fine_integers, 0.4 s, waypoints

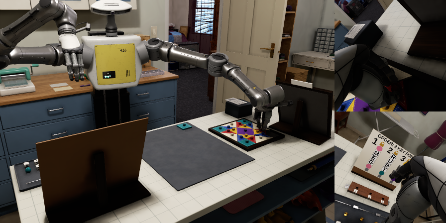R 531 -238 1188, 0 0 -100, 100 0 0, 104, tips 9 -10 133, 25 112 135, 7 113 135, -11 113 131. L 616 622 857, 0 0 -100, 93 -37 0, 17, tips 16 -34 134, 26 -67 136, 7 -68 136, -11 -43 71. Base. Camera 1603 -327 1423, -86 37 -35, 39 92 0
53111,-23849,118817,-22197,-22210,22,10370,876,-996,13308,2489,11224,13492,652,11268,13535,-1138,11307,13135,61618,62176,85654,25979,17639,22,1743,1578,-3377,13432,2557,-6662,13584,669,-6819,13590,-1092,-4305,7128,0,0,0

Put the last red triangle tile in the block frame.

53091,-23884,118798,-22202,-22211,6,10370,877,-993,13308,2491,11222,13493,654,11266,13535,-1140,11305,13136,61606,62175,85149,25982,17640,27,410,1662,-3746,13442,2565,-5706,13598,670,-5915,13569,-1090,-4296,7167,0,-1,0
